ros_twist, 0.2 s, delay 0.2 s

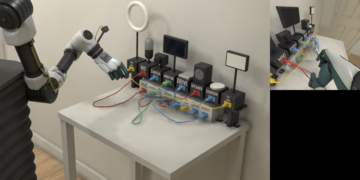R 460 -380 127, 44 -23 -87, -47 -88 -1, 28, tips 16 17 107, 16 77 107, 6 43 74, -10 40 66, -21 40 59. Base. Camera -1119 -923 809, 87 27 -41, 29 -96 1

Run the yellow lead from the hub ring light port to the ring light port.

twist: {linear: {x: -0.133, y: -0.045, z: 0.021}, angular: {x: 0.00, y: 0.00, z: 0.00}}
gripper: {position: 0.029}
thumb: {thumb_x: 0.000, thumb_y: 0.000, thumb_z: 0.000}
index: {index_x: 0.000, index_y: 0.000, index_z: 0.000}
middle: {middle_x: 0.000, middle_y: 0.000, middle_z: 0.000}
ring: {ring_x: 0.000, ring_y: 0.000, ring_z: 0.000}
little: {little_x: 0.000, little_y: 0.000, little_z: 0.000}
cmd_vel: {linear: {x: 0.000, y: 0.000}, angular: {z: 0.00}}
